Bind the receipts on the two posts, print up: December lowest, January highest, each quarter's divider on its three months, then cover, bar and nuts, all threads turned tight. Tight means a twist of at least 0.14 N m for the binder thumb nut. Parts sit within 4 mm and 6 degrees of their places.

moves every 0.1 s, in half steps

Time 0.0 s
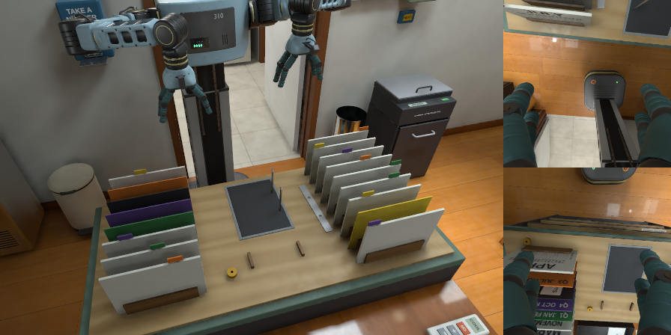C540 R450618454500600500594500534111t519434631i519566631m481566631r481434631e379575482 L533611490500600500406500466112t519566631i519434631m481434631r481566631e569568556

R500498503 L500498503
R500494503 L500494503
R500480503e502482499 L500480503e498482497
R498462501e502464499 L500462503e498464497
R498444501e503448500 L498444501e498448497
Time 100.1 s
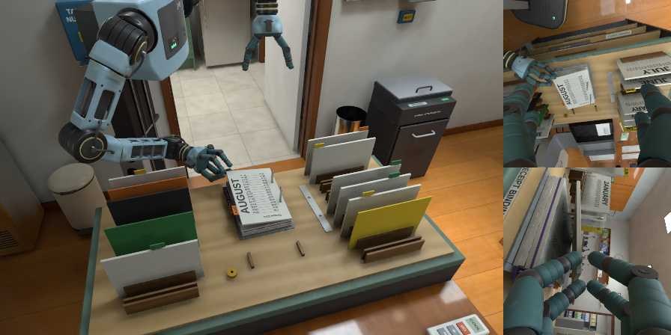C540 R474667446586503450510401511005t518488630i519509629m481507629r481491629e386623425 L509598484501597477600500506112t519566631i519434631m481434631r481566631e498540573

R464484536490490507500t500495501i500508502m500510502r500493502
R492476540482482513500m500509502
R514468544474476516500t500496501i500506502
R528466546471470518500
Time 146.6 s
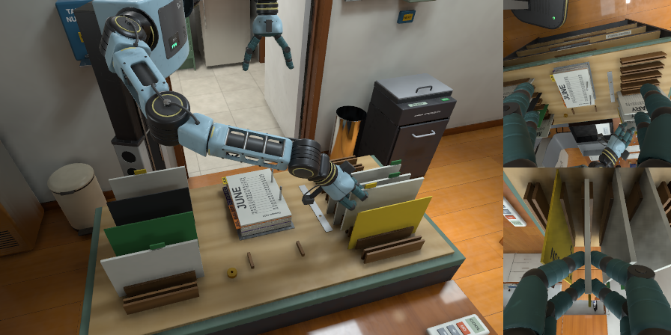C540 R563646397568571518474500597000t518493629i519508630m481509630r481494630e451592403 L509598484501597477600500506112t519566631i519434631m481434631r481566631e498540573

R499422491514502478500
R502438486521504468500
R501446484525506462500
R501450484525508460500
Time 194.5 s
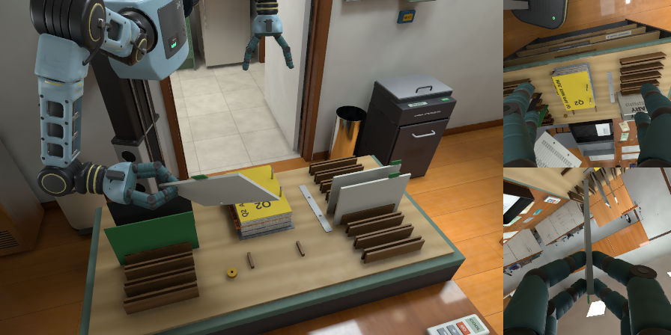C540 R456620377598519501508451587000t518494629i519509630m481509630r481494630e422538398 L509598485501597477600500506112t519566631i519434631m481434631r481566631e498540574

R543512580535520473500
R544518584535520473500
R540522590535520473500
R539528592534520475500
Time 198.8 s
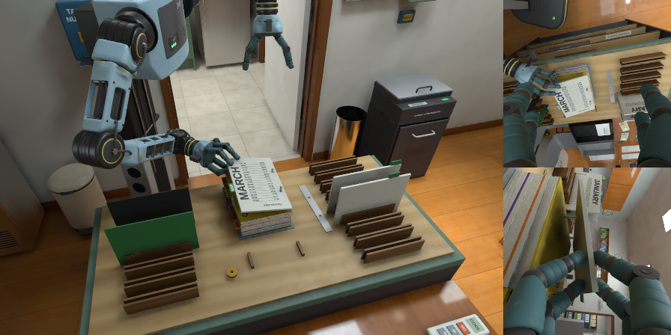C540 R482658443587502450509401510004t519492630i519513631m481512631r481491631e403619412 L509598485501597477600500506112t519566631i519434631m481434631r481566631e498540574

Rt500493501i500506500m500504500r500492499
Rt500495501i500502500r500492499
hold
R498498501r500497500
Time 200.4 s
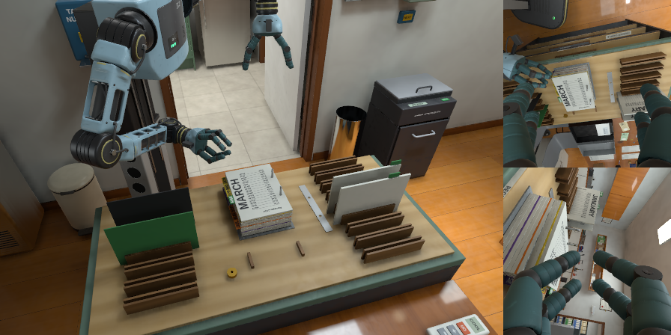C540 R477653457589504455515403520014t519485630i519515631m481515631r481485631e400622417 L509598485501597477600500506112t519566631i519434631m481434631r481566631e498540573

R592458549468474523500e548508498
R594462528469472525500e549496482
R595468513469472525500m500501500e548488475
R596472497469472525500
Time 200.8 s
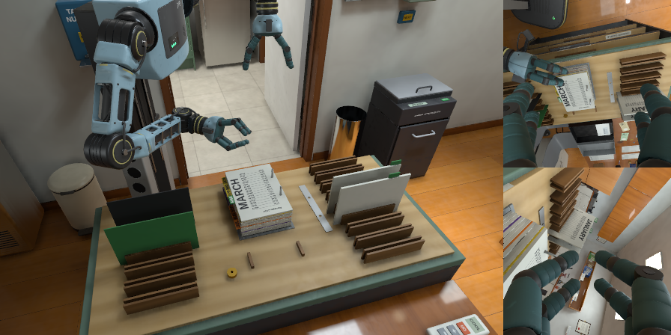C540 R493648463594510467523411540016t519483631i519516631m481516631r481484631e408623416 L509598485501597477600500506112t519566631i519434631m481434631r481566631e498540574

R595474485469472525500
R595476474470472527500
R591478466471472528500
R587480460471472528500
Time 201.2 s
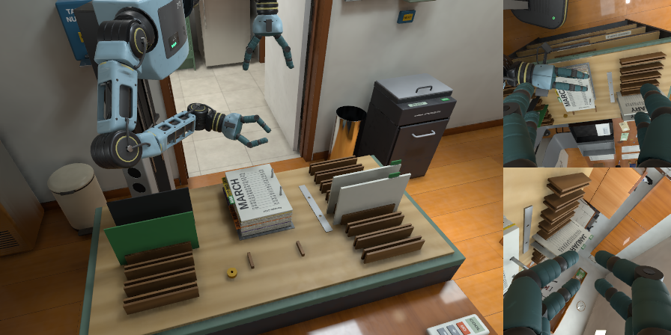C540 R509644460596519479528424559016t519483631i519516631m481517631r481484631e415618409 L509598485501597477600500506112t519566631i519434631m481434631r481566631e498540574

R582482453471472528500
R579482448471472528500
R575484443472474530500
R570484440472474530500
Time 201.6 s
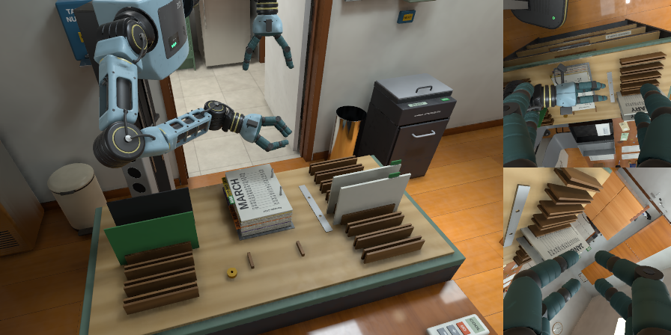C540 R521642453595530489529438573016t519483631i519516631m481517631r481484631e421608402 L509598485501597477600500506112t519566631i519434631m481434631r481566631e498540574

R566484438474474529500
R559486435474472529500
R555488433474472529500
R550490432474472529500
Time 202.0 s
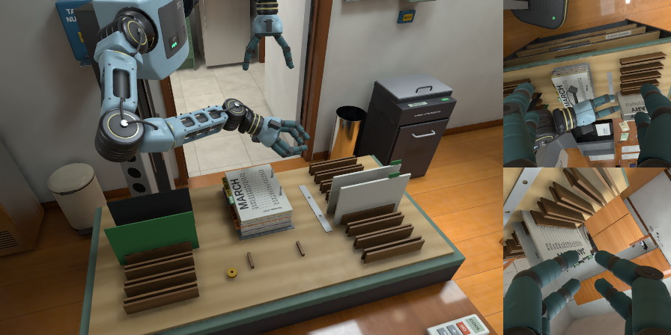C540 R533641441589546498524457587016t519483631i519516631m481517631r481484631e426598397 L509598485501597477600500506112t519566631i519434631m481434631r481566631e498540574

R544492431474472529500
R540496432474470526500
R536500430474468526500
R533504429475466523500
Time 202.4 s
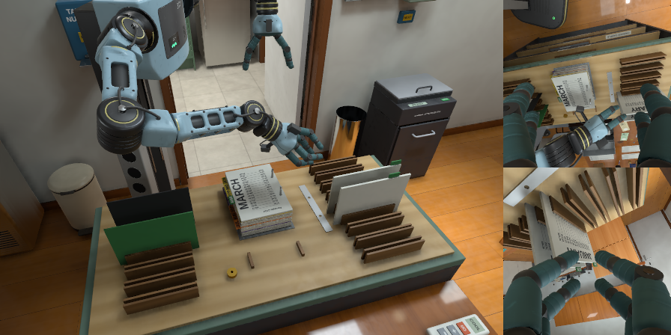C540 R541641430580560504514474596016t519483631i519516631m481517631r481484631e430590394 L509598485501597477600500506112t519566631i519434631m481434631r481566631e498540574

R532508428475464520500
R531514426474464516500
R532518428474462512500
R534522431476460508500
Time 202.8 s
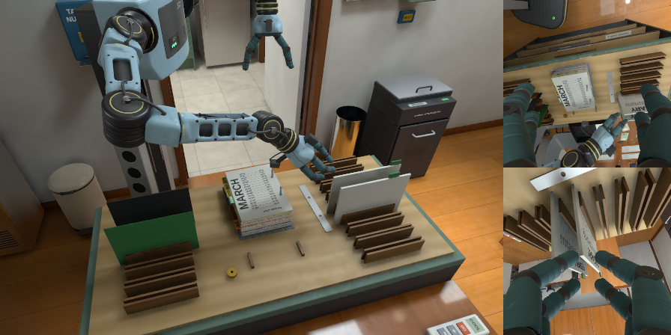C540 R547643417572568511496489599016t519483631i519516631m481517631r481484631e434586394 L509598485501597477600500506112t519566631i519434631m481434631r481566631e498540574

R534526434479462505500
R530524446484468502500
R524518461489476498500
R513510481493486497500
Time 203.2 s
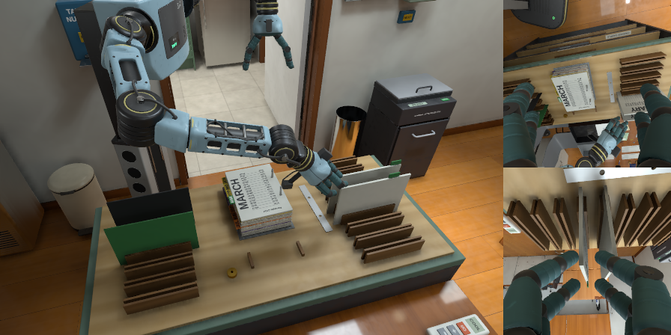C540 R552648407568571518477498597016t519483631i519516631m481517631r481484631e440588397 L509598485501597477600500506112t519566631i519434631m481434631r481566631e498540574

hold
hold
R497498502
hold
hold
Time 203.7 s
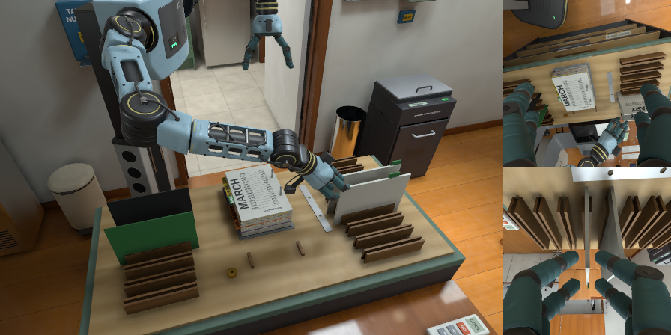C540 R553648406568571519474499597016t519483631i519516631m481517631r481484631e441589397 L509598485501597477600500506112t519566631i519434631m481434631r481566631e498540574

R508508504
R519518509
R528528512
R531532512498500501500
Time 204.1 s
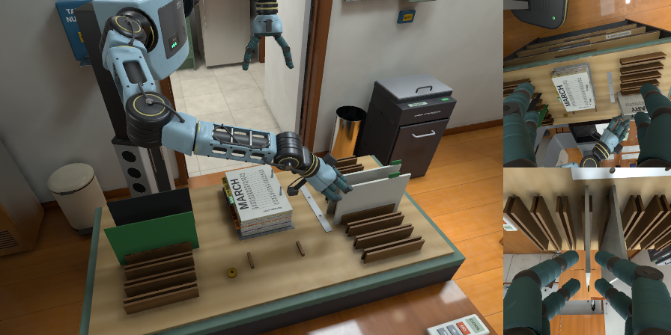C540 R556651407568571519474499597016t519483631i519516631m481517631r481484631e444591399 L509598485501597477600500506112t519566631i519434631m481434631r481566631e498540574

R527530510
R521524509
R512514506
Re513498508
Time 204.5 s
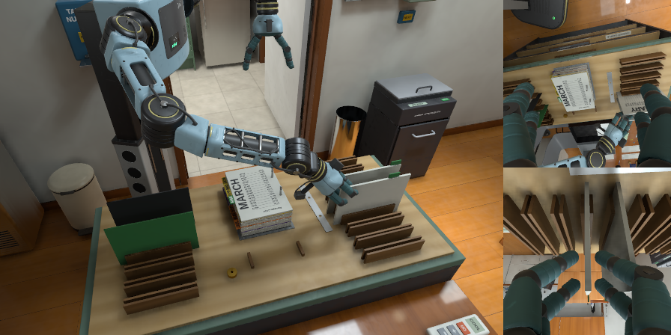C540 R560656408568571519474500596016t519483631i519516631m481517631r481484631e449594403 L509598485501597477600500506112t519566631i519434631m481434631r481566631e498540574

hold
Rt500505500i500495500m500495500r500505500
hold
Rt500505500i500495500m500495500
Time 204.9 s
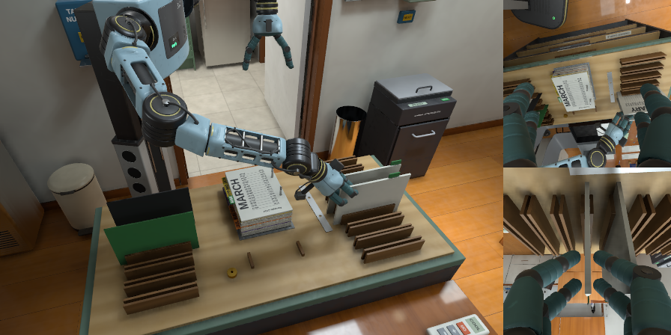C540 R560656408568571518474500597010t519487631i519513631m481514631r481487631e450593403 L509598485501597477600500506112t519566631i519434631m481434631r481566631e498540574

Rt500505500i500495500m500495500r500505500
Rt500505500i500495500m500495500r500505500
Rt500505500i500495500m500495500r500505500
Rt500501499i500498499m500498499r500501499
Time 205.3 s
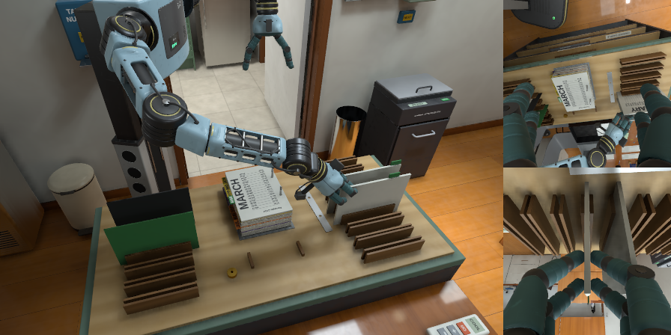C540 R560656408568571518474500597002t519491632i519510632m481510632r481491632e449593403 L509598485501597477600500506112t519566631i519434631m481434631r481566631e498540574

Rt500513493i500480489m500480490r500519490
Rt500524485i500464474m500465475r500534475
Rt500531478i500457462m500458463r500542463
R498494504t500529479i500458463
R497478502r500541464
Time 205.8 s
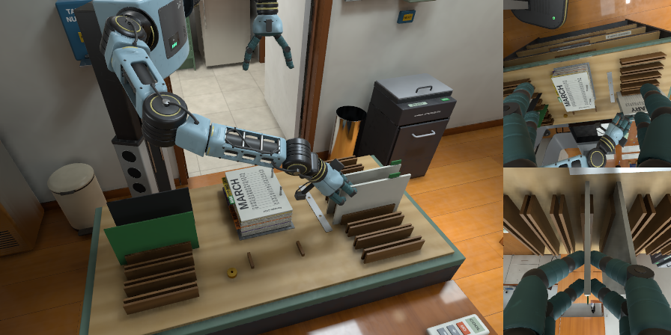C540 R560656408568571519474500597000t519493630i519508630m481508630r481493630e449593403 L509598485501597477600500506112t519566631i519434631m481434631r481566631e498540574

R498458501
R498428501499500498500
R497406502500502497500
R483398500504512492500
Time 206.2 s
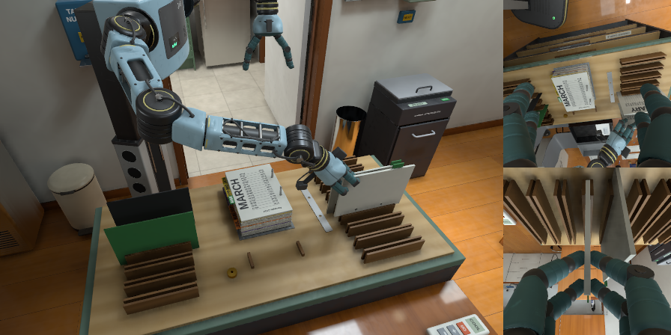C540 R560645408568571518474500597000t519493630i519508630m481508630r481493630e448589401 L509598485501597477600500506112t519566631i519434631m481434631r481566631e498540574

R469404498508522487500
R455426496512532482500
R451446493514536478500
R448470493516538478500
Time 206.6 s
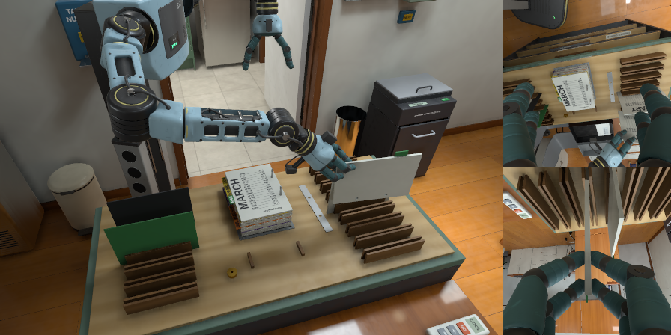C540 R555633406576565510489497599000t519493629i519508630m481508630r481493630e438583395 L509598485501597477600500506112t519566631i519434631m481434631r481566631e498540574

R449486495518538480500
R450502499519538479500
R450512502521538478500t499528481
R446518504522538476500
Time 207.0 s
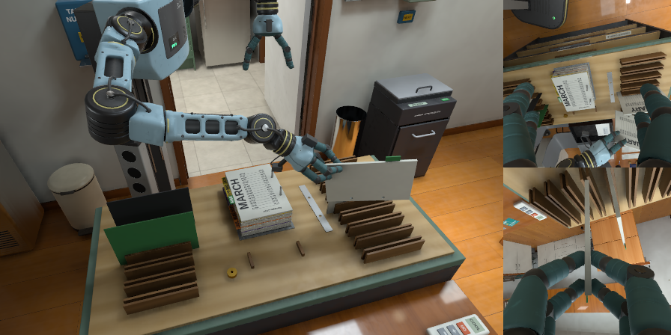C540 R547633405583555498511487599000t519493629i519508630m481508630r481493630e428583392 L509598485501597477600500506112t519566631i519434631m481434631r481566631e498540574

R444520508524536475500
R441520513523536474500
R441520518525534472500
R439516522523532471500
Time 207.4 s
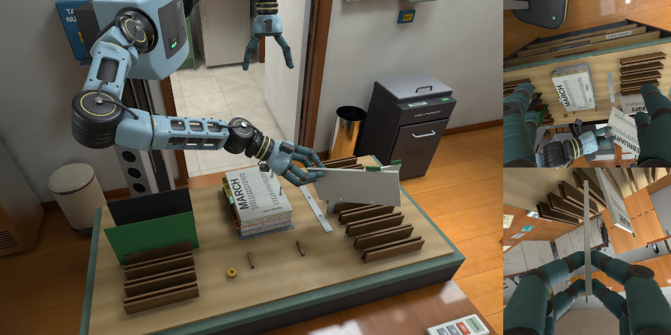C540 R537636406589545487528471592000t519493630i519508630m481508630r481493630e420585392 L509598485501597477600500506112t519566631i519434631m481434631r481566631e498540574

R437516526525530470500
R435514530527530468500
R434512535527528468500
R432512539528526467500
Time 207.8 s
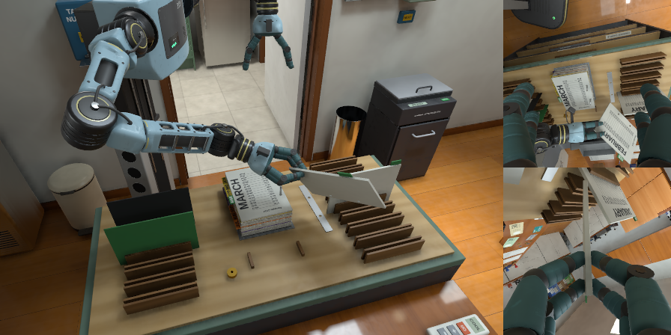C540 R526639410592531476537451579000t519493629i519508630m481508630r481493630e415586392 L509598485501597477600500506112t519566631i519434631m481434631r481566631e498540574

R430510543529526469500e491516504
R430510546531524468500
R429510549531524468500
R429510551531522468500
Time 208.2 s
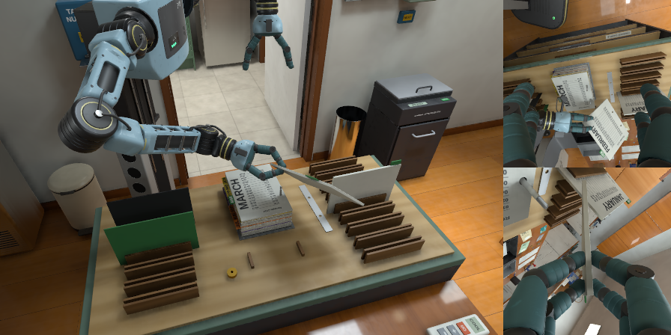C540 R514641417592520467537431563000t519493629i519508630m481508630r481493630e413589393 L509598485501597477600500506112t519566631i519434631m481434631r481566631e498540574

R425512554529522469500
R425512557532520469500
R424512559532520469500t500527482i500458462m500459463
R424514562532518469500
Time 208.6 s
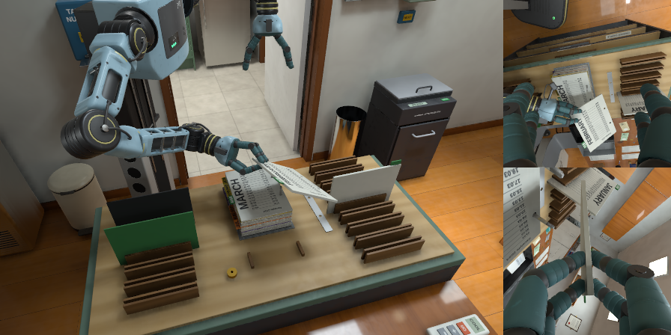C540 R502643426591511460530416544000t519493629i519508630m481508630r481493630e411597396 L509598485501597477600500506112t519566631i519434631m481434631r481566631e498540574

R424516565532516469500
R423518568535516470500
R424520569535514470500
R430520567533514474500
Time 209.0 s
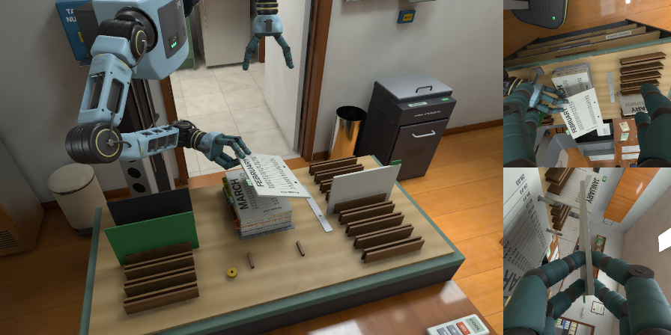C540 R489646437588505453518405523000t519493629i519508630m481508630r481493630e408608402 L509598485501597477600500506112t519566631i519434631m481434631r481566631e498540574

R438522562530510476500
R457526543520506483500
R474532526
R490526510
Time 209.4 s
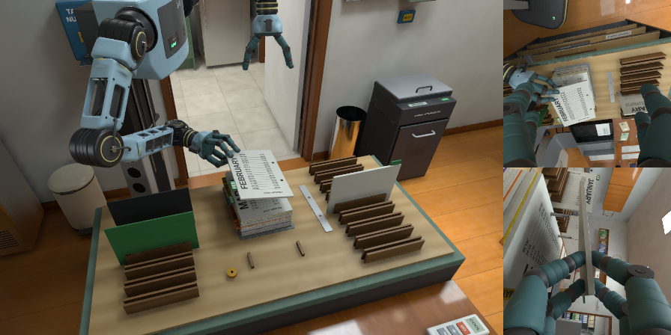C540 R482651443587503450510401512000t519493629i519508630m481508630r481493630e404615408 L509598485501597477600500506112t519566631i519434631m481434631r481566631e498540574

hold
hold
hold
hold
R498502504
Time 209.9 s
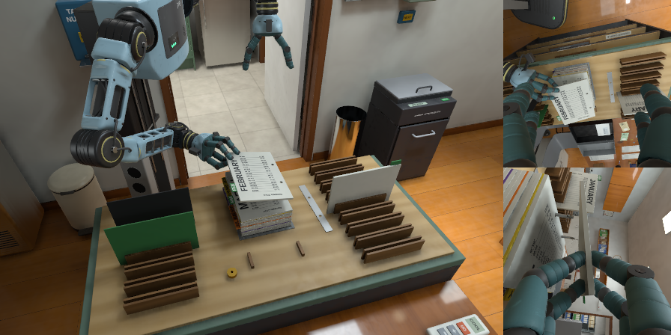C540 R482652443587503450511401512000t519493629i519508630m481508630r481493630e404616409 L509598485501597477600500506112t519566631i519434631m481434631r481566631e498540574

R499506506499500498500
R499510506
R500510503
R500508503
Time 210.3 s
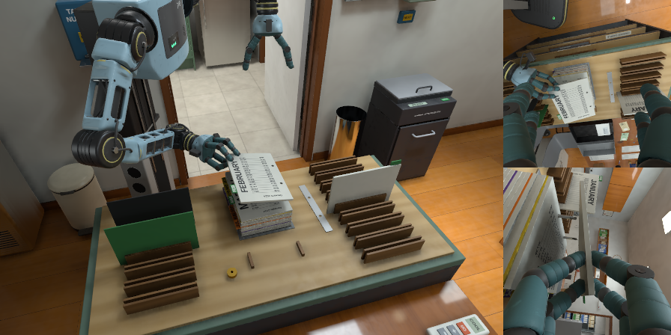C540 R482654443587503450510401512000t519493629i519508630m481508630r481493630e404617410 L509598485501597477600500506112t519566631i519434631m481434631r481566631e498540574

R500508503
R498508504
R497510502
R497512502
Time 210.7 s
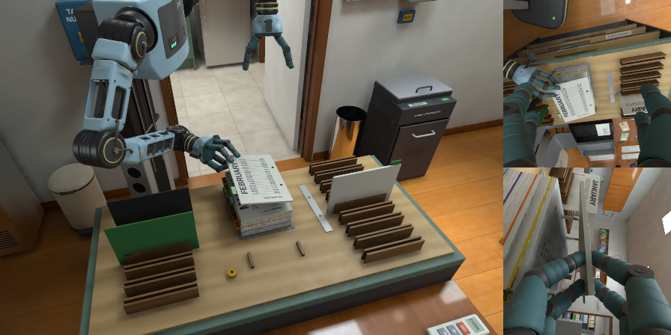C540 R482655444587503450510401512000t519493629i519508630m481508630r481493630e404618411 L509598485501597477600500506112t519566631i519434631m481434631r481566631e498540574

R497512502
hold
R497504502t500526483m500459462
hold
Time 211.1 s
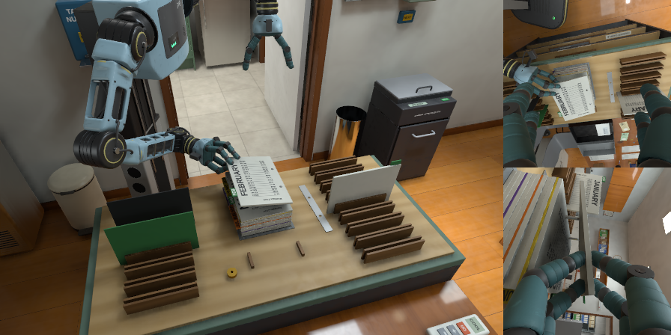C540 R482657444587503450510401512000t519493629i519508630m481508630r481493630e404618411 L509598485501597477600500506112t519566631i519434631m481434631r481566631e498540574

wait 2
Rt500520489i500465474m500466474r500533476
Rt500507497i500486494m500487494r500513494
Rt500499500i500501500m500501500r500499500
Rt500497500i500503500m500503500r500497500
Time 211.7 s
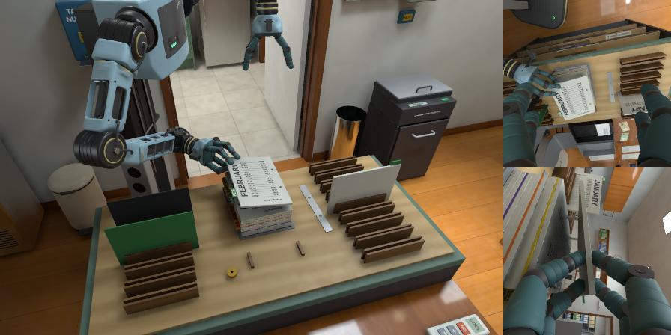C540 R482657444587503450510401512001t519492630i519510631m481509631r481492630e404618411 L509598485501597477600500506112t519566631i519434631m481434631r481566631e498540574

Rt500495500i500505500m500504500r500495500
R500498503t500493500i500506499m500507499r500494500
Rt500493501m500506500r500494500
Ri500503500m500504500r500494500
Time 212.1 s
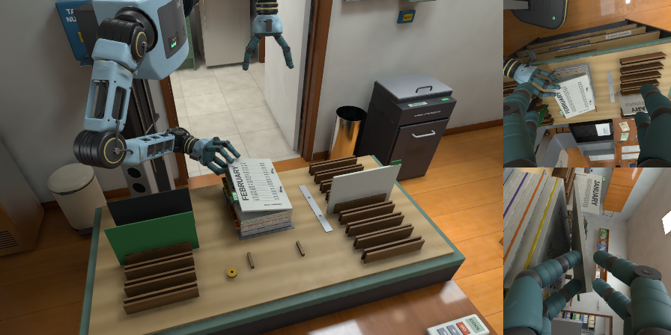C540 R482657444587503450510401512014t519485630i519515631m481515631r481485631e404618411 L509598485501597477600500506112t519566631i519434631m481434631r481566631e498540574

Rt500498501
R498496501
Ri500499500m500499500
R498496501t500505498i500493498m500493498r500508498
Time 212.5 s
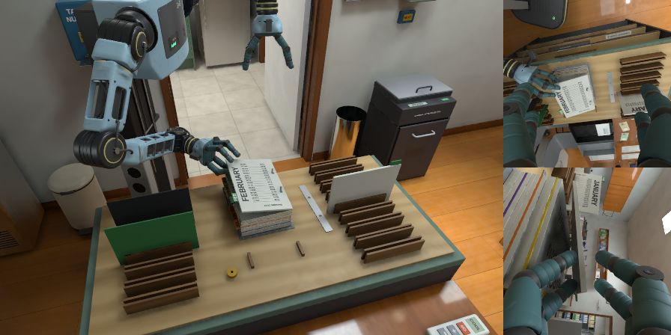C540 R482657444587503450510401512017t519483631i519517631m481516631r481481631e404618411 L509598485501597477600500506112t519566631i519434631m481434631r481566631e498540574

R495496504t500509497i500487496m500488496r500514496
R478496511t500509497i500487495m500487495r500515495e500500500
R458496518i500492497m500493497r500509497
R439498524t500502500i500498499m500498500r500504499
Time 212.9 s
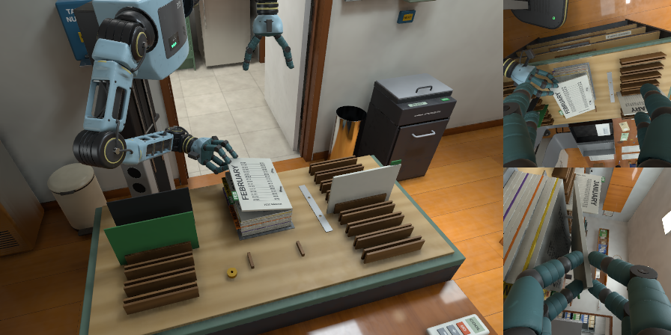C540 R480656444587503450510401512002t519489629i519508629m481508628r481489629e404618411 L509598485501597477600500506112t519566631i519434631m481434631r481566631e498540574

R435496532498500501500t500500501i500499500m500501501r500502500
R463488549491496504500t500496501i500505501m500505502r500498501
R505478565484490509500t500493502i500510503m500510503r500492503
R548470577476484515500
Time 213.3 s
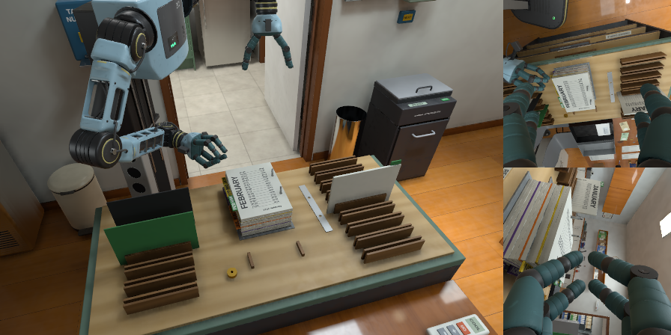C540 R473655451588503452512402516007t519487630i519510629m481510629r481489629e401620413 L509597485501597477600500506112t519566631i519434631m481434631r481566631e498540574

R573466578470478519500
R587464566466474522500
R591464551465472523500
R594466531466472525500e550494484
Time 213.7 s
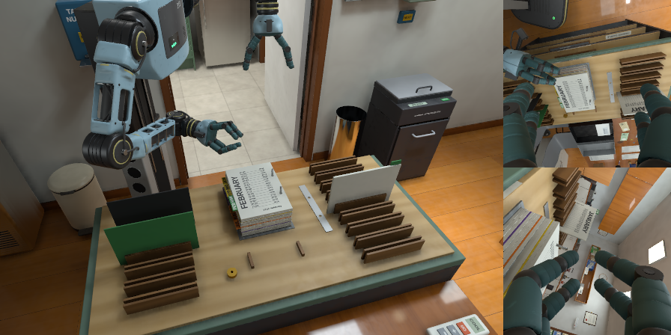C540 R486650463593506463520408535016t519484631i519516631m481516631r481484631e407623416 L509598485501597477600500506112t519566631i519434631m481434631r481566631e498540574

R595470515467472526500e553484474
R594472501465472527500e551474465
R595474491467470529500e548466460
R592476481468470528500e544458456
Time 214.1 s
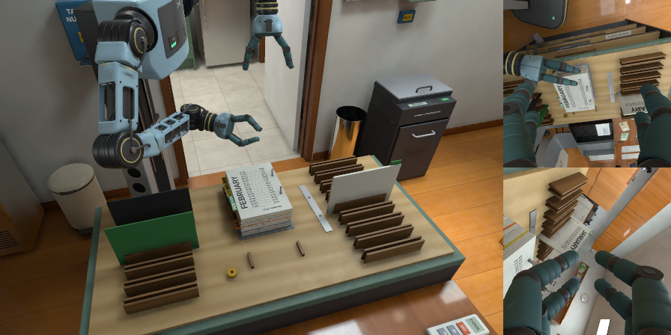C540 R502645464596514475526421555016t519484631i519516631m481516631r481484631e415620412 L509598485501597477600500506112t519566631i519434631m481434631r481566631e498540574

R588476471469470529500e543452454
R585476464471472528500e542444452
R580478457469472529500
R577480452471472528500
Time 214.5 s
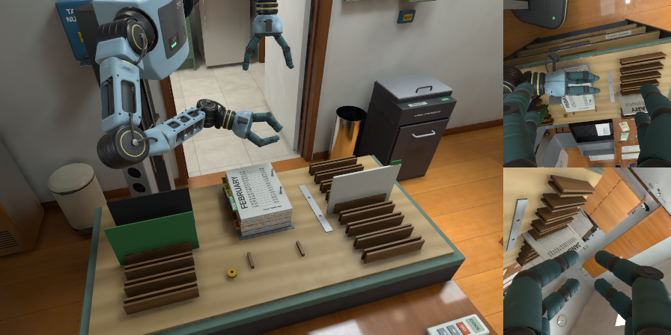C540 R517642459595527487527436572016t519484631i519516631m481516631r481484631e422612405 L509598485501597477600500506112t519566631i519434631m481434631r481566631e498540574

R571482449472472530500
R566484445472472530500
R562484443472472530500
R556486440472470530500
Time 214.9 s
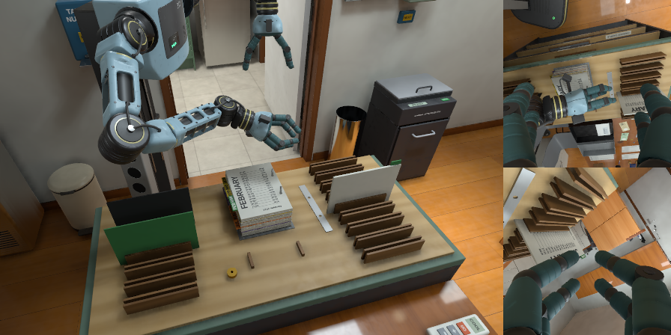C540 R527641452592539496525452584016t519484631i519516631m481516631r481484631e427601398 L509598485501597477600500506112t519566631i519434631m481434631r481566631e498540574

R549490438472470530500
R545494436472468530500
R539498435473468527500
R538502433473466524500
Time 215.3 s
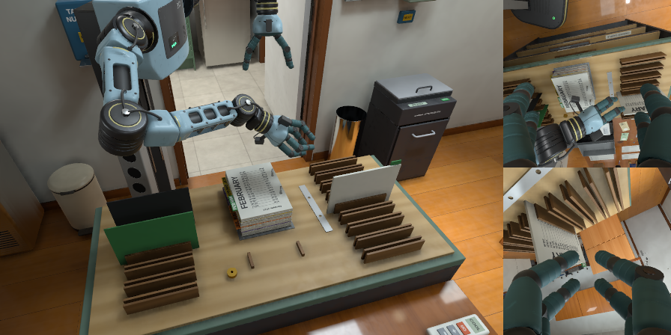C540 R537640440583556504514472595016t519484631i519516631m481516631r481484631e430592395 L509598485501597477600500506112t519566631i519434631m481434631r481566631e498540574

R535506433474466522500
R534514431472464520500
R534520431473462517500
R537526431474460512500
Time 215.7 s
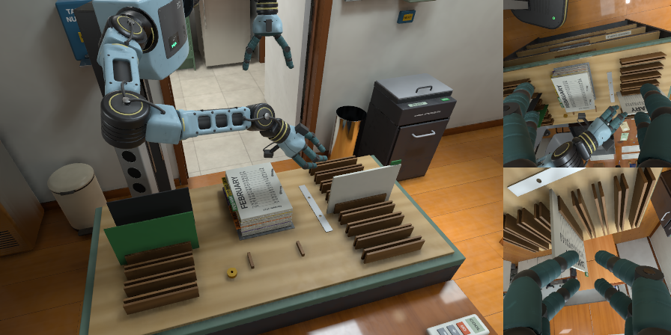C540 R543643428574566511496488599016t519484631i519516631m481516631r481484631e433587394 L509598485501597477600500506112t519566631i519434631m481434631r481566631e498540574

R539528435477460506500
R535526445482468503500
R526520461487476502500
R515510479491486501500
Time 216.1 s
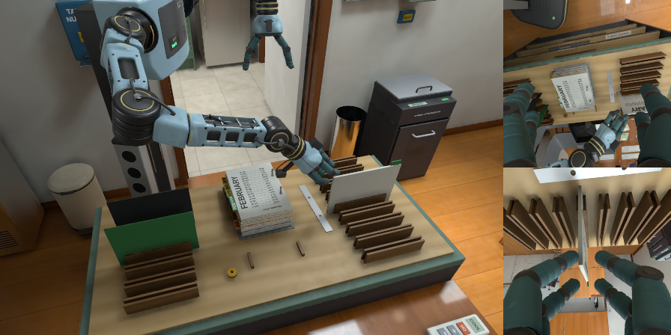C540 R549647419569570517478497598016t519484631i519516631m481516631r481483631e439586396 L509598485501597477600500506112t519566631i519434631m481434631r481566631e498540574

R505504494
R500500500497498500500
hold
hold
hold
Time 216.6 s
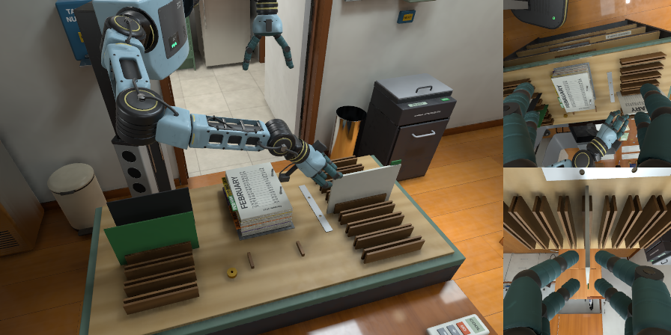C540 R550648417568571518474500597016t519484631i519516631m481516631r481483631e440587396 L509598485501597477600500506112t519566631i519434631m481434631r481566631e498540574

hold
R506508505
R516518508
R527530510
R531534512
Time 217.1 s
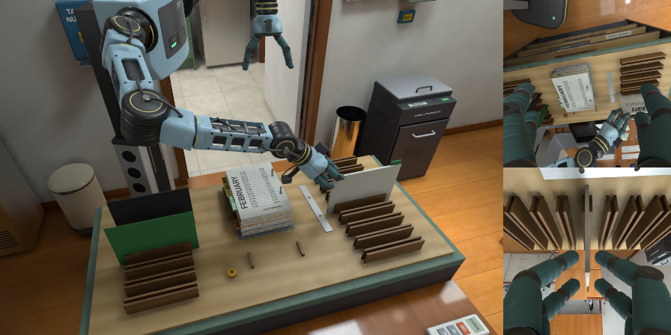C540 R552650417568571519474500597016t519484631i519516631m481516631r481483631e442588398 L509598485501597477600500506112t519566631i519434631m481434631r481566631e498540574

R528530512
R521522509
R512512506
hold
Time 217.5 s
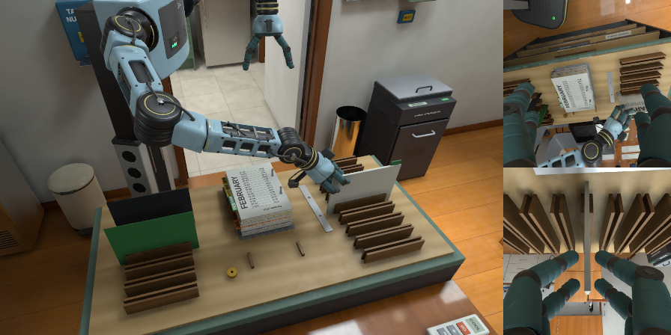C540 R557655419568571519474500597016t519484631i519516631m481516631r481483631e447591401 L509598485501597477600500506112t519566631i519434631m481434631r481566631e498540574

hold
Rt500505500i500496500m500495500r500505500
hold
Rt500505500i500495500m500495500r500505500
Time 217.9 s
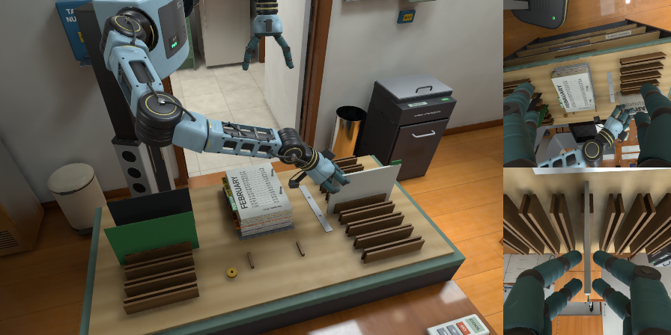C540 R557656419568571518474500597009t519488631i519513631m481513631r481487631e447591401 L509598485501597477600500506112t519566631i519434631m481434631r481566631e498540574

Rt500505500i500495500m500495500r500505500
Rt500505500i500495500m500495500r500505500
Rt500505500i500495500m500495500r500505500
Rt500501499i500499499m500499499r500502499
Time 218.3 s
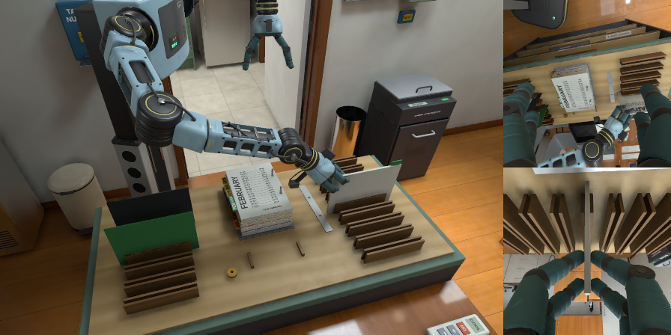C540 R557656419568571518474500597002t519491632i519510632m481510632r481490632e447591401 L509598485501597477600500506112t519566631i519434631m481434631r481566631e498540574

Rt500513493i500481490m500481490r500519490
Rt500524485i500465476m500465475r500535475
Rt500530478i500457463m500457462r500542462
R498494504m500458463r500541464
R498478504t499529480i500459464
